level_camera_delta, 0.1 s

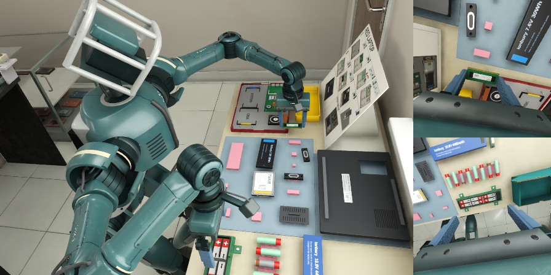R -74 612 390, -1 100 0, -21 0 -98, 110. L 191 805 946, 0 100 0, -98 0 21, 67. Base. Camera 866, -10 66 75, 99 15 0

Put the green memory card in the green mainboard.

R500500500 L497499550500500500495 B500500500
